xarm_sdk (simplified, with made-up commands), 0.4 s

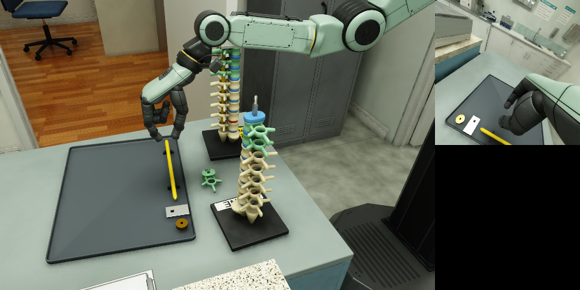R 879 -69 207, 2 17 -99, 99 -12 0, 8, tips 19 36 148, 21 75 150, 8 52 90, -13 48 80. Base. Camera 984 610 686, -26 -75 -60, -95 32 0
arm.set_servo_cartesian([878.6, -69.3, 207.4, -179.8, -9.8, 82.9])
arm.set_gripper_position(61)
arm.move_thumb(19.4, 36.5, 148.4)
arm.move_index(21.1, 75.3, 149.9)
arm.move_middle(8.0, 52.4, 89.8)
arm.move_ring(-13.4, 48.4, 79.8)
base.move(0.0, 0.0, 0.0)

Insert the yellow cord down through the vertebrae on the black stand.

arm.set_servo_cartesian([878.7, -69.3, 168.0, -179.8, -9.8, 82.9])
arm.move_thumb(19.6, 36.7, 148.4)
arm.move_index(21.0, 75.6, 149.9)
arm.move_middle(7.9, 52.3, 89.0)
arm.move_ring(-13.4, 48.3, 79.2)
